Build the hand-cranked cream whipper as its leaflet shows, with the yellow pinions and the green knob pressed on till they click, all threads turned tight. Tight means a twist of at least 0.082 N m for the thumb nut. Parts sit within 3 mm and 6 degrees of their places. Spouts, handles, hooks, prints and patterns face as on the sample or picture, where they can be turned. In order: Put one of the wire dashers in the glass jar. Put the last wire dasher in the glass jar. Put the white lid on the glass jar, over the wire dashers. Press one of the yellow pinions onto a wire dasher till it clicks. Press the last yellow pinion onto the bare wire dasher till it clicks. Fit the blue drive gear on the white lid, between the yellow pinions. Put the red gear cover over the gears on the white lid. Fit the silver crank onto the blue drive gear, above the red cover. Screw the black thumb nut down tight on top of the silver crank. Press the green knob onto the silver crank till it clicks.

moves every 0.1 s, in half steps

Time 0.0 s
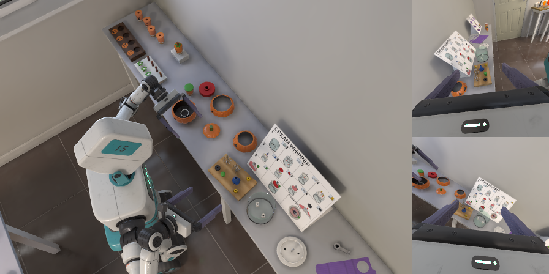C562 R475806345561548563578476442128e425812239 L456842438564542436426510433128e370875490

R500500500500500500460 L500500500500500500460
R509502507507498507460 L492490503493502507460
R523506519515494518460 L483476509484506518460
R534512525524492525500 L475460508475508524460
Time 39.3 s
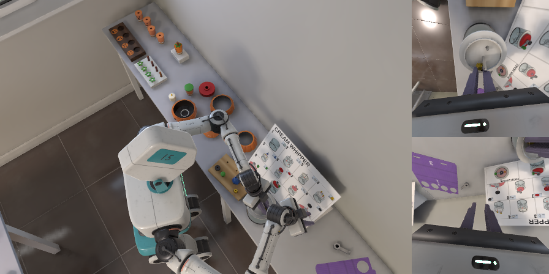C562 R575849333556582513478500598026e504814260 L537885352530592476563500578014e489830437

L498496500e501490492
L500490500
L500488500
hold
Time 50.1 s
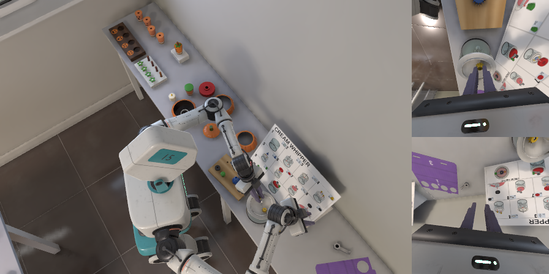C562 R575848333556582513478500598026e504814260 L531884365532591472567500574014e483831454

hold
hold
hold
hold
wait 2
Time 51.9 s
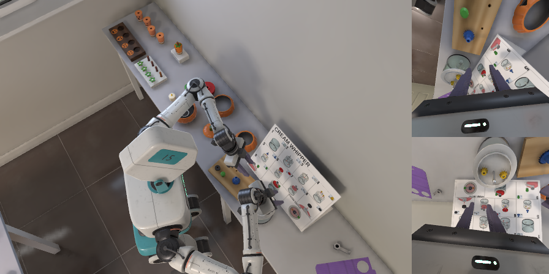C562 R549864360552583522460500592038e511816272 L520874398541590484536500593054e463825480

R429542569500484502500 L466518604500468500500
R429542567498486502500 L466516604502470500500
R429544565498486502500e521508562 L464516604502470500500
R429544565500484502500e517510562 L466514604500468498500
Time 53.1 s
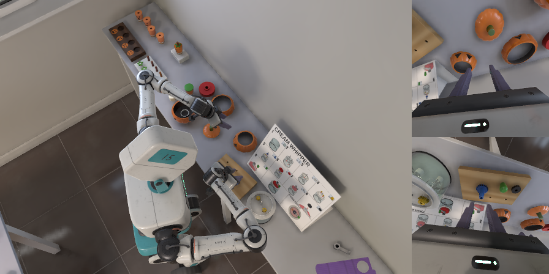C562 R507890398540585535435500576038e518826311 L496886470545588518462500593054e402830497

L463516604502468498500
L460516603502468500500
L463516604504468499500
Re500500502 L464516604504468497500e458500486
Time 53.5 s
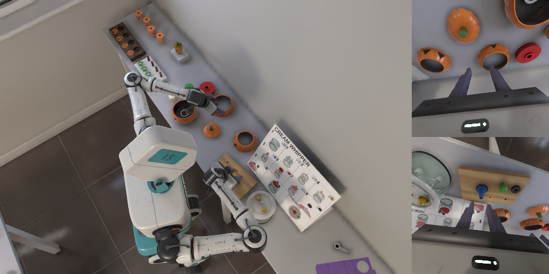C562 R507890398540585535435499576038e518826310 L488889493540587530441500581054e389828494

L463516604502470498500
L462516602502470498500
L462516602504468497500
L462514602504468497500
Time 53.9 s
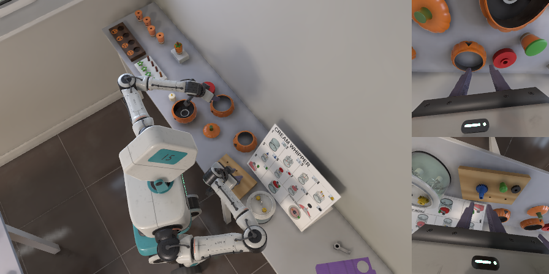C562 R507890398540585535435499576038e518826310 L479893516534585540424500565054e382827492

L462516602504468497500
L465514596504470497500e500508502
L472510575504478499500e504508501
L483506549504486499500
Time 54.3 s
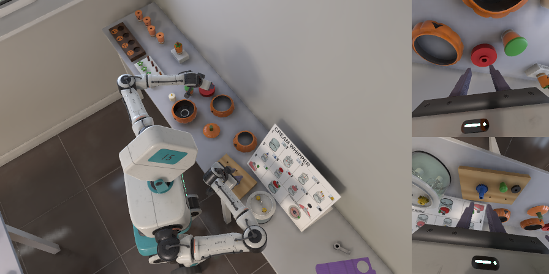C562 R507890398540585535435499576038e518826310 L472896536526584547412500547054e381828491

L491504523504492499500
L497502508
L500500500
hold
hold
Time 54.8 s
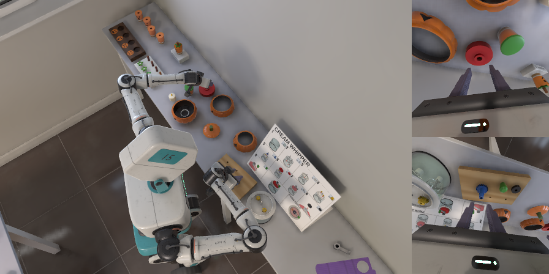C562 R507890398540585535435499576038e518826310 L471896539524583550410500544054e382828491

hold
R500516500
R500534498
R500542498
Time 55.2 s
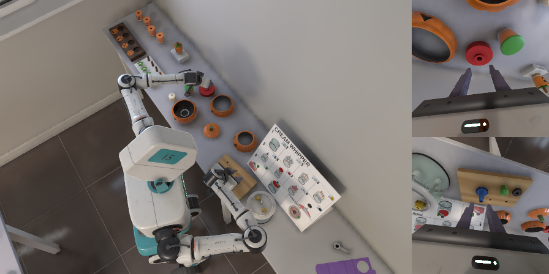C562 R507894398540585535435499576038e518828310 L471896539524583550410500544054e382828491

R498542500
R498538500e499512506
R500530500e499510504
R500516500
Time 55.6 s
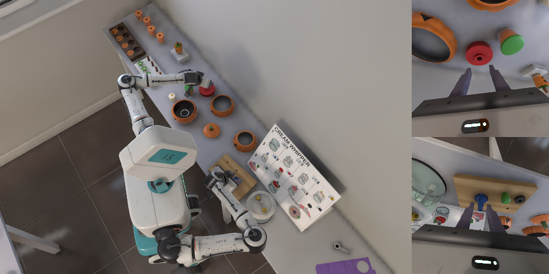C562 R507902398540585535435499576038e518832311 L471896539524583550410500544054e382828491

hold
hold
R500500500498500500462
hold
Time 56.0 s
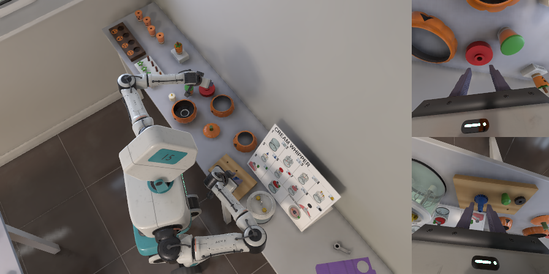C562 R507902398540585534435500576038e518832311 L471896539524583550410500544054e382828491

R500500500500500500500
hold
hold
hold
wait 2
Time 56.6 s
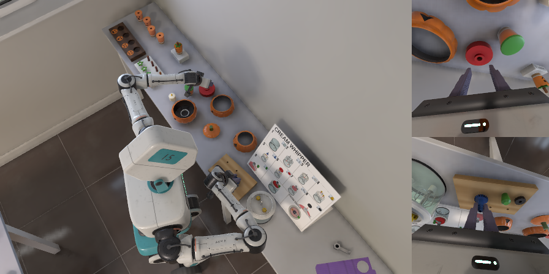C562 R507902398540585534435500576016e518832311 L471896539524583550410500544054e382828491

R502480498 L500512502
R505460493 L501526504
R519442477500498500500 L501536506
R532434459 L501538506
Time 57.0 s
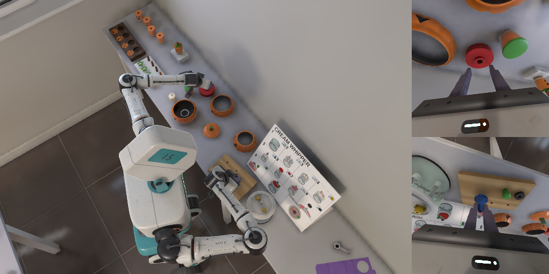C562 R508896397540585535435500576016e519828307 L471900540524583550410500544054e383828492

R541428448500496500500 L500534502
R544428443500496500500e489456411 L500524500500500500475
R544428443500496500500e483458411 L498514498
R544426443500496500500
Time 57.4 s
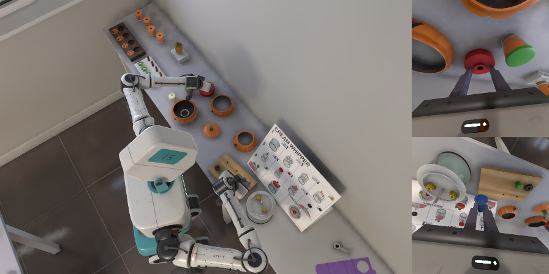C562 R518878383539585536432499574016e516819288 L471907540524583550410500544054e384828493

R544428441500496500500 L500500500
R548436439
R549450436500498500500
R546468439500496500500
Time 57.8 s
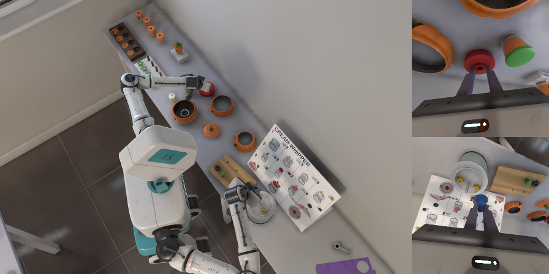C562 R528864370537585538430499572016e510816270 L471907540524583550410500544033e384828493

R535492450 L500500500500500500494
R523510466
R512512482498500498500
hold
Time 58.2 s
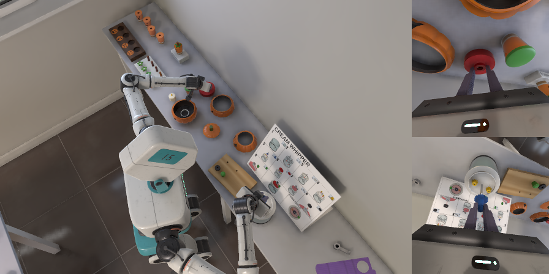C562 R533864362537585538429499571016e506818262 L471907540524583550410500544033e384828493

hold
hold
R500510500
R500520500
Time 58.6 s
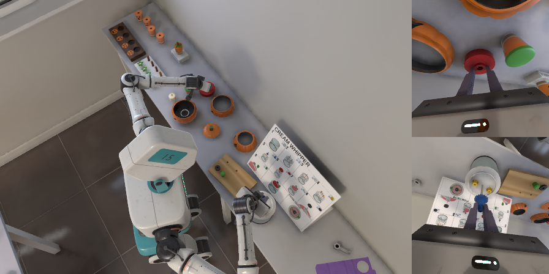C562 R533865362537585538429500571016e506819262 L471907540524583550410500544033e384828493

R500526500502502500500
R500530500e497506496
R500544498
R500550498
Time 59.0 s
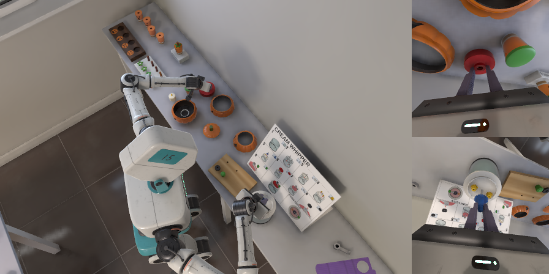C562 R533873362538585538430499571016e506821261 L471907540524583550410500544033e384828493

R500544500
R500530500
R500520500
R500516500
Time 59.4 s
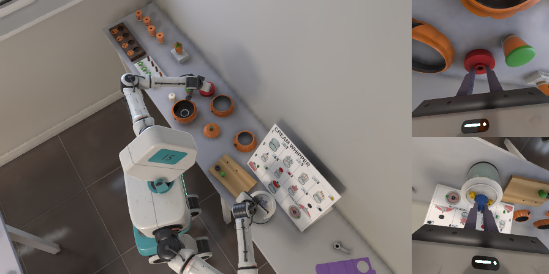C562 R533880362538584538430499571016e506825261 L471907540524583550410500544033e384828493

R500510500
hold
hold
R500502500498500500516
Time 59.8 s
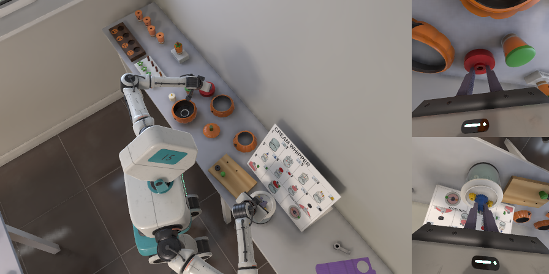C562 R533881362538584538430499571016e506825261 L471907540524583550410500544033e384828493

hold
hold
R500500500
hold
hold
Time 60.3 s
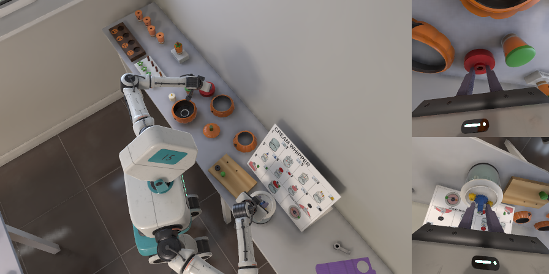C562 R533881362538585537430500571032e506825261 L471907540524583550410500544033e384828493

R500478500 L500478500
R502456500 L502452498
R508442497 L506434483500504500500
R519440493502502500514 L513428466500510500500
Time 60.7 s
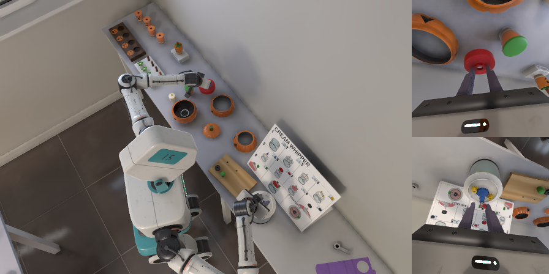C562 R535872361538585537430500571032e506822261 L472896538525583549411500546033e382828492

R544460482502504500500 L522430444500518500500
R568488468502506500500e488498484 L530440425500524500500
R585512459502508498500 L536454410500526502500e500504502
R590526455502508498500 L540464401498528502500e513508506
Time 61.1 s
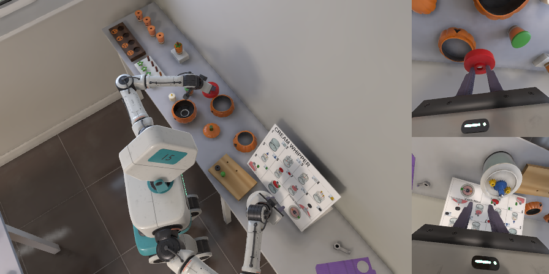C562 R550870354540584537434499575046e504821258 L479883520533583544421499561033e380828491

R588534451502508498500 L542472399498530500500e517506508
R587534447502508498500 L544478397500530500500
R585536443501508496500 L544480397500528500500
R583538444501508496500 L544480397498526500500
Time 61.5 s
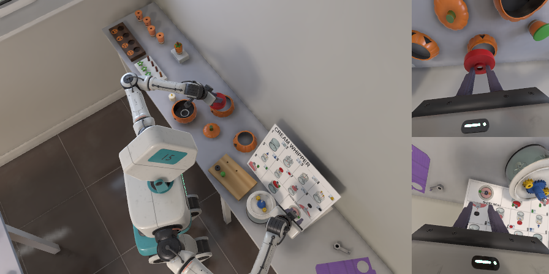C562 R569878342543583535438499578046e501826254 L488878498542584536436499577033e386828493

R583538446500508498500 L544482397498526500500
R585538447500508498500 L544482399500526500500
R586538451502508498500 L544484397500526500500
R586540453501508496500e515512518 L546484396498526500500
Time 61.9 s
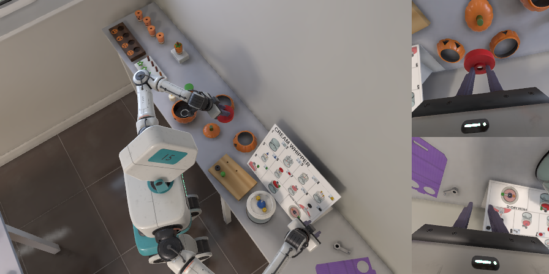C562 R588886331546582534442499582046e502831256 L498874475548584527452499588033e401829497

R586540455501508496500 L544484397498524500500
R587540459501508496500 L541484395500524498500e591494501
R587542461501508496500 L539484393500526498500e594486493
R584540464501508496500 L537486394500526500500e599490488
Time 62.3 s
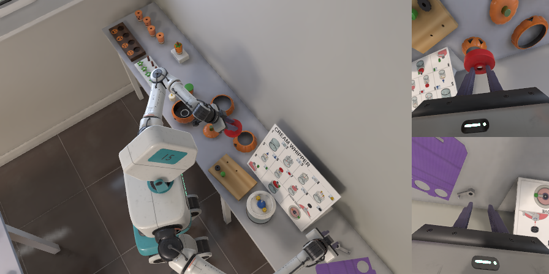C562 R605894323549581532446499584046e507835263 L506871454552583519467499595033e422827498

R565532472501506496500 L535488394498526500500e600492478
R544520484501504496500 L535488392498526500500
R521508493 L531486392498528500500
L531484391500528498500
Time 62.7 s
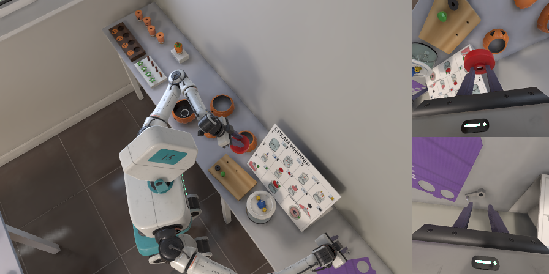C562 R615900318552580531449499586046e511838270 L514868428554584506490499599033e444826492

R500500500500502500500 L531482391500526498500
R500500500 L531480392498526500500e581480446
L531478392498526500500e573480445
L529476393500526498500e568482442
